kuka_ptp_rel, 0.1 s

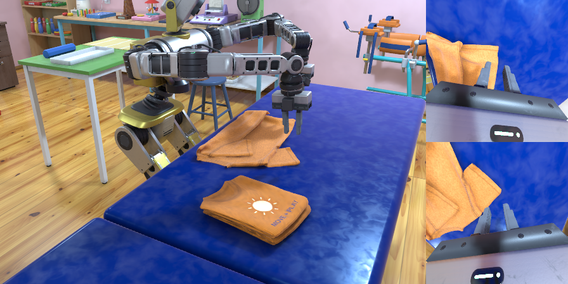R joints 101 21 -102 74 -83 81 -41, 546 -94 122, 11 1 -99, 99 7 11, 28. L joints 104 55 -102 107 98 -87 -35, 431 243 121, 0 0 -100, 100 7 0, 27. Torso joints 268. Base. Camera 924 -1173 615, -48 77 -43, 85 52 -1

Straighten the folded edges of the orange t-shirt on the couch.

R: PTP_REL {A1 -0.14, A2 0.00, A3 0.05, A4 0.00, A5 -0.12, A6 -0.04, A7 0.02}
L: PTP_REL {A1 -0.38, A2 0.03, A3 0.37, A4 -0.01, A5 -0.19, A6 -0.12, A7 0.02}
SET_torso({t1 -6.6})
